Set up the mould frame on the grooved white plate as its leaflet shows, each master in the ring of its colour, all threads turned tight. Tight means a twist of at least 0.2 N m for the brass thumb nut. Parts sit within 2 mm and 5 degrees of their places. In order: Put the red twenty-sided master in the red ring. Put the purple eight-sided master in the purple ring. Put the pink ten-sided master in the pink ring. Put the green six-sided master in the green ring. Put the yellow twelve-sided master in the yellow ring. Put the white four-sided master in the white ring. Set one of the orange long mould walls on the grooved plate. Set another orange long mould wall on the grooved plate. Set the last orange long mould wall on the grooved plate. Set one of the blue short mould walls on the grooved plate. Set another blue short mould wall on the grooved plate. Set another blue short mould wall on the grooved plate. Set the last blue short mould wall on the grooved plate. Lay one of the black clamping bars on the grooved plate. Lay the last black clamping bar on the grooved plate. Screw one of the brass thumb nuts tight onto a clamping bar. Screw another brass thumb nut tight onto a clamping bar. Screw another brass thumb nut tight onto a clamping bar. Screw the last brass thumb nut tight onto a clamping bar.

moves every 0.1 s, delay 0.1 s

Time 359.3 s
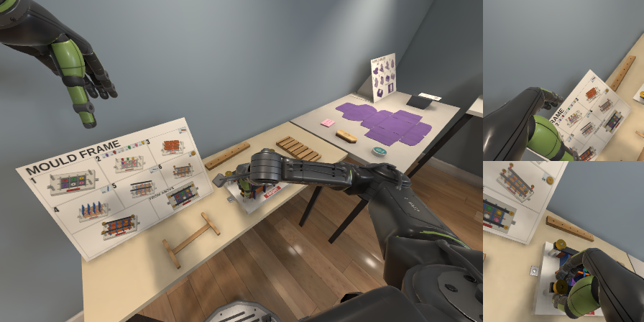C543 R504616338501600500472500596024t515526624i524565626m507567626r490543557l478542551e587583315 L441532319500600500530500405096t515512623i521394624m504394625r487393622l472396602e391517256

R487498514t500494500i500508500m500506500r500499504l501498505
R490498512500500501500r500498506l501497506
R495498512r500500504l500499503
R501499513t500507500r500500502l500500502
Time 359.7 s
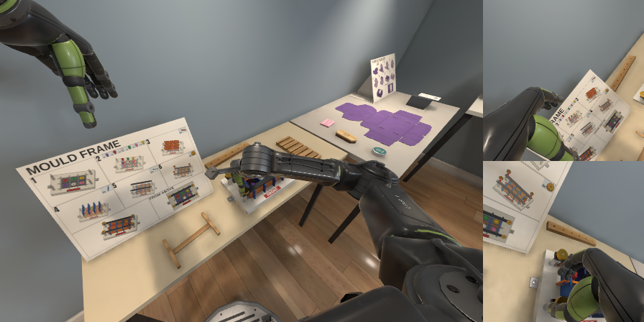C543 R499615344500600499472501596046t516513625i524574626m507573626r490541562l478540557e582583317 L441532320500600500530500405096t515512623i521394624m504394625r487393622l472396602e391518256

R506499511t498509499i499499500r500500502l500500502
R511499509t495509499r500499503
R514499505t492507499r500500502e512493497
R516500500t490503500r500499501e513493496
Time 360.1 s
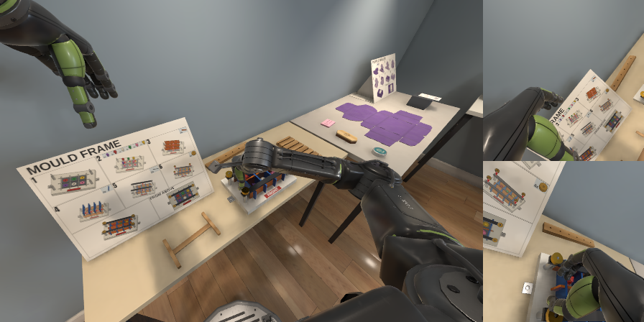C543 R501615348500600499472501596035t521523624i523573626m507574626r490541565l478540559e583582317 L441533320500600500530500405096t515512623i521394624m504394625r487393622l472396602e392518256

R514500494t491498500l501499501e513499494
R511500489t493494501e510502494
R506500486t496491501e506500497
R500500485t499489501
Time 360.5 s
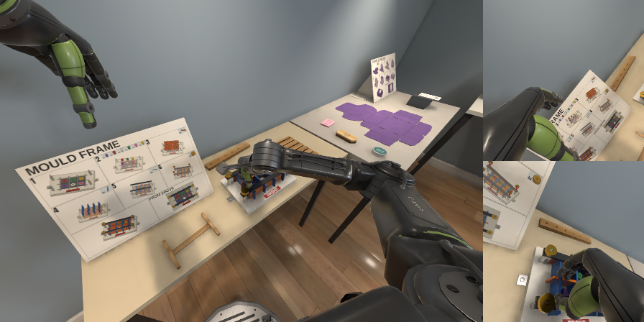C543 R506615346500600500472500596030t511528623i523573626m507574626r490540566l479539560e588581315 L441532319500600500530500405096t515512623i521394624m504394625r487393622l472396602e391517255

R495500486t502489501
R491500489t505490501
R488500493t507494501
R487499498t507498501
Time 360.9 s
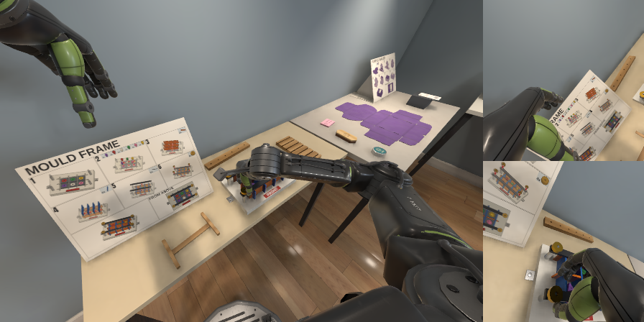C543 R503615341500600499472501596043t510515624i523573626m507574626r490540566l479539560e587581315 L441532319500600500530500405096t515512623i521394624m504394625r487393622l472396602e391517256

R488499504t506502501
R492500508t504504500
R497499511t502506500
R501499512t500506500
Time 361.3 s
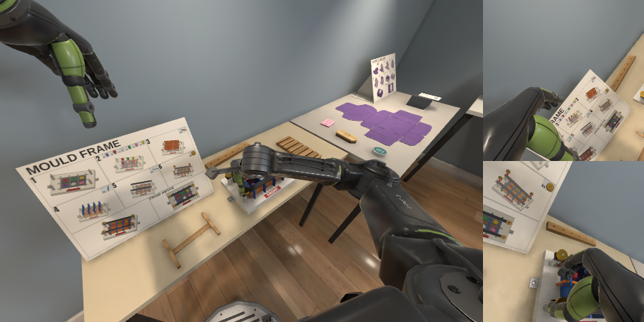C543 R499615344500600499472501596044t518514625i523573626m507574626r490540566l479539560e582582317 L441532320500600500530500405096t515512623i521394624m504394625r487393622l472396602e391517256

R505499510t497507500
R510499509t495507499
R514499505t493506499
R516499500t490503499
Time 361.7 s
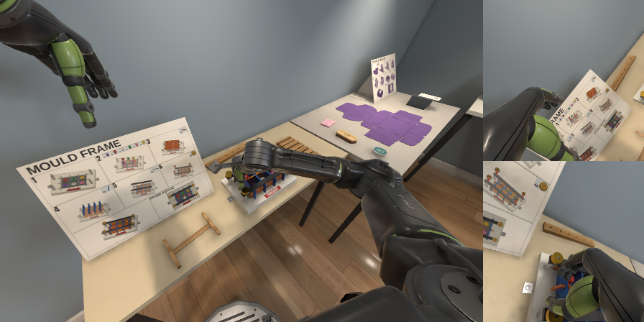C543 R501615348500600499472501596036t523522624i523573626m507574626r490540566l479539560e583582317 L441532320500600500530500405096t515512623i521394624m504394625r487393622l472396602e392517256

R514500494t489498500
R511501489t491494500
R506501485t494490501
R501500484t497488502
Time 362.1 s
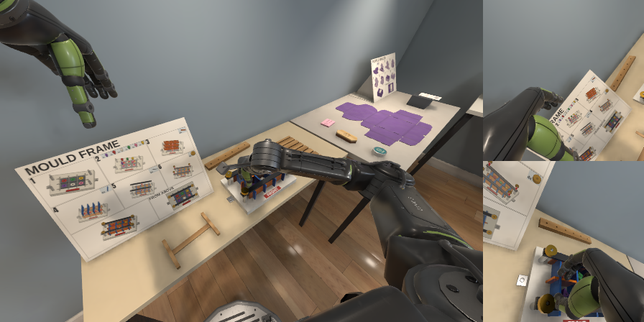C543 R506615346500600500472500596030t511528623i523573626m507574626r490540566l479539560e588581315 L441532319500600500530500405096t515512623i521394624m504394625r487393622l472396602e391517255

R495500486t501488502
R491500489t504490501
R488499494t506495501
R487499499t507499500
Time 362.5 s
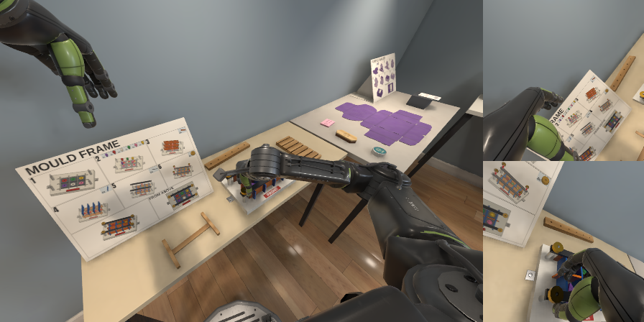C543 R503615341500600499472501596044t510514624i523573626m507574626r490540566l479539560e587582315 L441532320500600500530500405096t515512623i521394624m504394625r487393622l472396602e391517256

R489499504t505502500
R493499508t504505500
R497499510t502506500
R501499512t500507500e501495501
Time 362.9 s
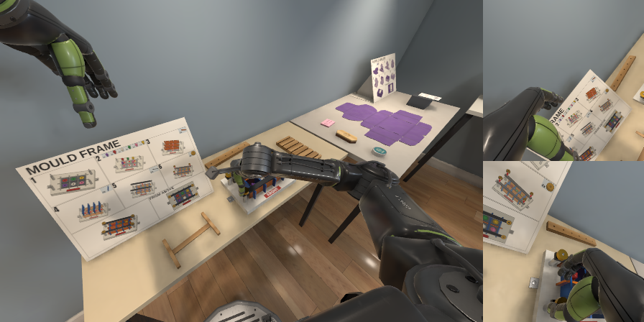C543 R499615344500600499472501596046t517512625i523573626m507574626r490540566l479539560e582583317 L441532320500600500530500405096t515512623i521394624m504394625r487393622l472396602e391517256

R506499511t498509499
R510499509t496509499
R514500505t492507499
R516500500
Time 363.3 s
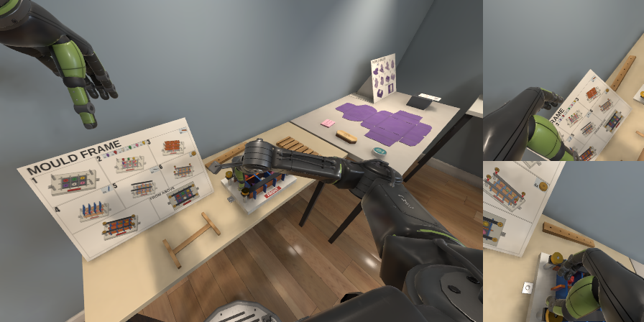C543 R501616348500600499472501596036t523522624i523573626m507574626r490540566l479539560e584582317 L441533320500600500530500405096t515512623i521394624m504394625r487393622l472396602e391518256

R514500493t490499500
R511501488t492495501
R506501486t494491501
R501500485t497488502
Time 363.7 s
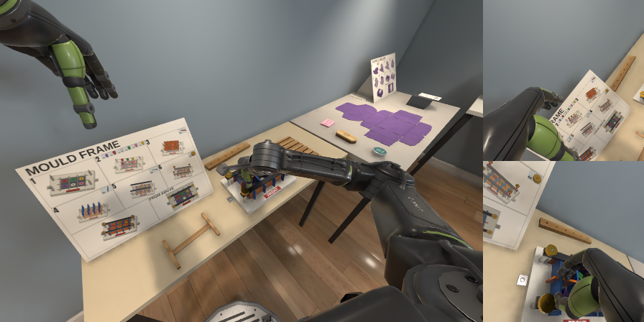C543 R506616346500600500472500596029t511529623i523573626m507574626r490540566l479539560e588581315 L441533319500600500530500405096t515512623i521394624m504394625r487393622l472396602e391518255

R495500486t501487502
R492500487t504489502
R495500485t507493501
R500500485t507498500
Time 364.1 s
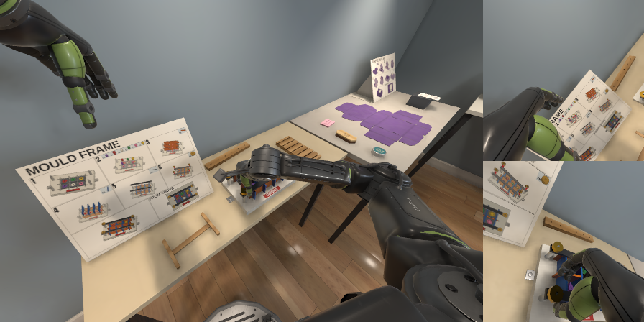C543 R504616341500600500472500596043t510515625i523573626m507574626r490540566l479539560e587582315 L441533319500600500530500405096t515512623i521394624m504394625r487393622l472396602e391518256

R503499490t504504500
R502499496t502506500
hold
hold
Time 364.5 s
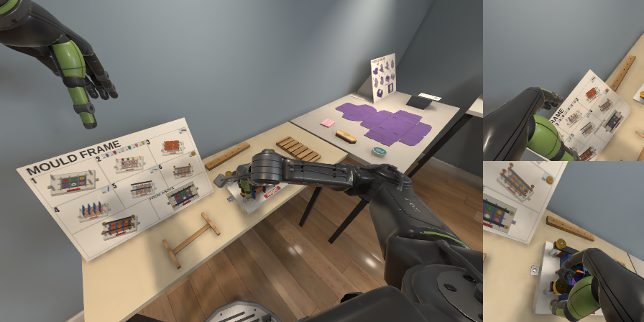C543 R505616338500600499472500596039t515519625i523573626m507574626r490540566l479539560e587583315 L441533320500600500530500405096t515512623i521394624m504394625r487393622l472396602e391518256

R493499506
R486499513
R486499514
R491498512
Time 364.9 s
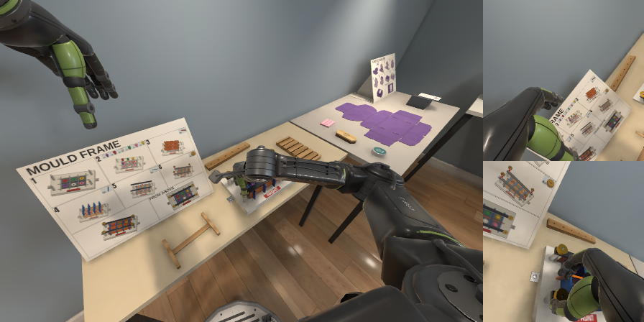C543 R501616341500600499472501596042t515516625i523573626m507574626r490540566l479539560e584583316 L441533320500600500530500405096t515512623i521394624m504394625r487393622l472396602e391518256

R497498512t499506499
R502499513t498507499
R506499512t496508499
R511499509t495507499e510495498
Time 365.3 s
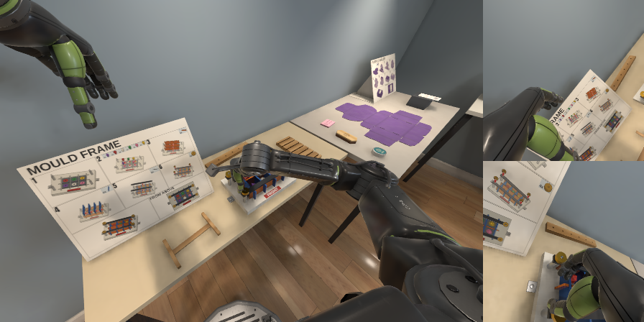C543 R499616346500600499472501596039t520519625i523573626m507574626r490540566l479539560e582583317 L441533320500600500530500405096t515512623i521394624m504394625r487393622l472396602e391518256

R514499504t493504499e513494497
R515499499t493500499
R513499494t494497500
R510500489t495494501
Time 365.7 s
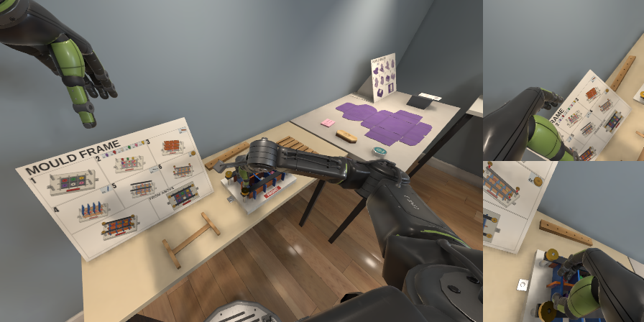C543 R504615348500600499472501596031t514527623i523573626m507574626r490540566l479539560e586581316 L441532319500600500530500405096t515512623i521394624m504394625r487393622l472396602e391517256

R505500487t499493501
R500500486t501491501
R495500486t503490502
R491500489t505491502
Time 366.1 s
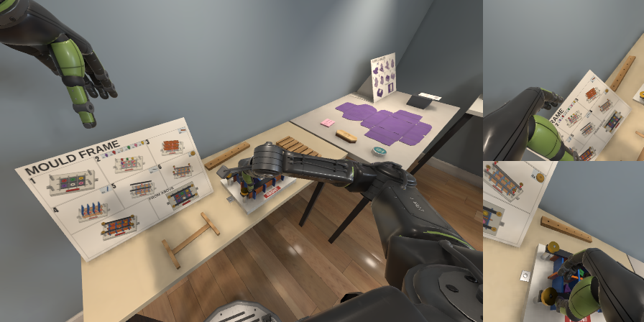C543 R505616343500600499472500596035t509524623i523573626m507574626r490540566l479539560e588581314 L441532319500600500530500405096t515512623i521394624m504394625r487393622l472396602e391517256

R487499493t507494501
R486498498t509499501
R488498505t507503500
R492499509t504505500
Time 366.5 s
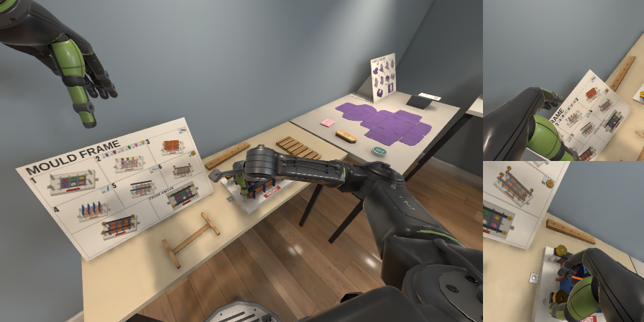C543 R501616342500600499472501596045t516513625i523573626m507574626r490540566l479539560e584583316 L441532320500600500530500405096t515512623i521394624m504394625r487393622l472396602e391517256

R496500510t501506499
R501499511t499507499
R506499510t497506499
R510499508
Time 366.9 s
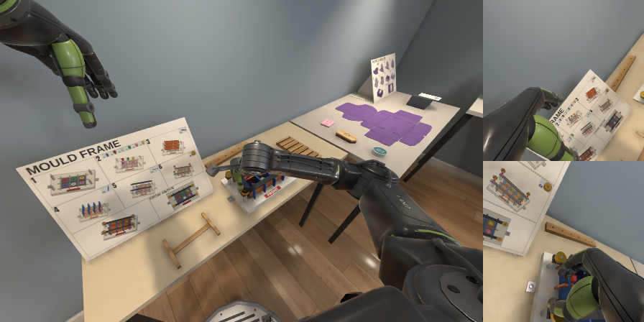C543 R499616346500600499472501596040t521518624i523573626m507574626r490540566l479539560e582583317 L441532320500600500530500405096t515512623i521394624m504394625r487393622l472396602e391517256

R513499504t493504500
R514500499t491501500
R513500494t491497500
R511501489t492494501
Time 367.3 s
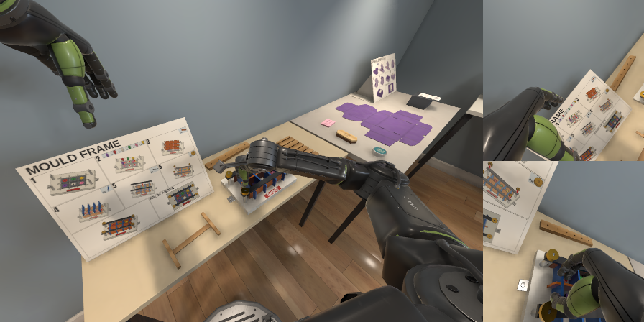C543 R504615348500600500472500596030t517528623i523573626m507574626r490540566l479539560e586582316 L441532319500600500530500405096t515512623i521394624m504394625r487393622l472396602e391517256

R506500486t495491501
R500500485t498489502
R495500486t501489501
R491500488t504490501e493499504
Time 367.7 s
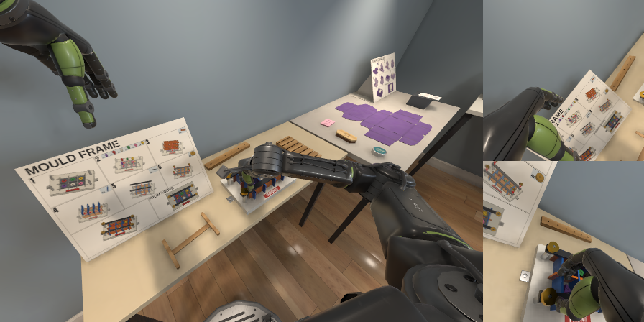C543 R505616344500600500472500596035t508523624i523573626m507574626r490540566l479539560e588582314 L441532319500600500530500405096t515512623i521394624m504394625r487393622l472396602e391517256

R492500492t507493501e495500503
R496499496t508498501e498501501
Rt507502501e498499501
Rt504503500
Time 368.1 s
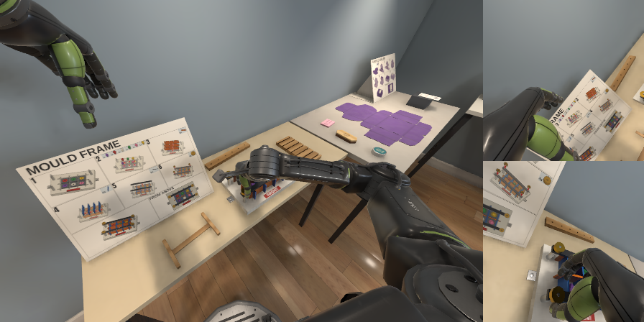C543 R504616341500600499472501596044t514514625i523573626m507574626r490540566l479539560e587582315 L441532320500600500530500405096t515512623i521394624m504394625r487393622l472396602e391517256

Rt503505500
R499499499
R495499500t501506499
R490499501t501507499
R488499504t501508499
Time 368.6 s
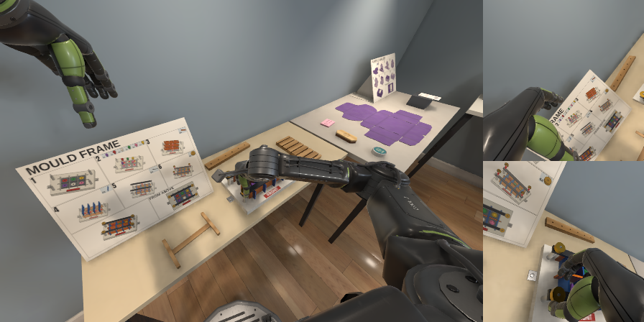C543 R503616341500600499472501596043t516515625i523573626m507574626r490540566l479539560e585582316 L441532320500600500530500405096t515512623i521394624m504394625r487393622l472396602e391517256

R491499509t501509499
R496499512t500510499
R501499513t498510499
R506499511
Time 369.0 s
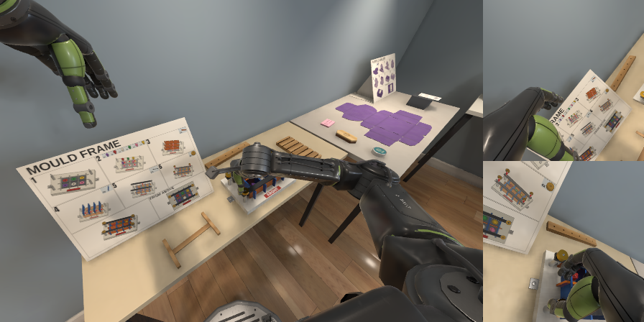C543 R499616345500600499472501596039t519519624i523573626m507574626r490540566l479539560e582582318 L441532320500600500530500405096t515512623i521394624m504394625r487393622l472396602e391517256

R510499508t495504499
R512499503t496500500
R512499498t497497500
R510499494t499495501
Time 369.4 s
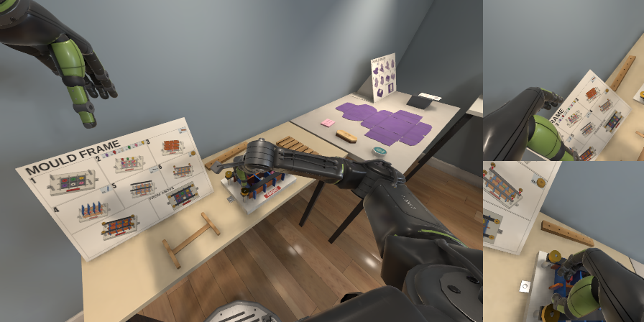C543 R502616348500600499472501596031t515527623i523573626m507574626r490540566l479539560e585582316 L441532319500600500530500405096t515512623i521394624m504394625r487393622l472396602e391517256

R508500490t499492502
R505500486t499489502
R500500484t501487502
R494500485t503486502
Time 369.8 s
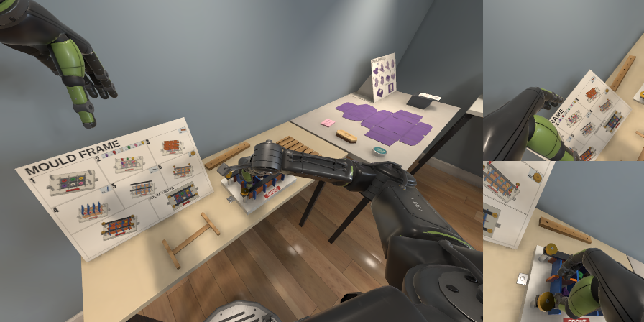C543 R506616345500600500472500596029t512529623i523573626m507574626r490540566l479539560e589581314 L441532319500600500530500405096t515512623i521394624m504394625r487393622l472396602e391517255

R490500487t506486502
R493500485t509490501
R499499485500496500500t507497500
R502500490499479500500t501504500
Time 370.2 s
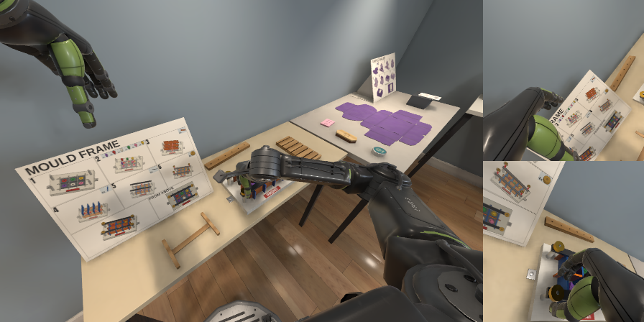C543 R504616340500600499472500596045t515513625i523573626m507574626r490540566l479539560e587583315 L441532319500600500530500405096t515512623i521394624m504394625r487393622l472396602e391517256

R502500496499460500500t498507500
R502499499500452501500e529482487
R501499500500451502500
R500499500500453502500e510484497
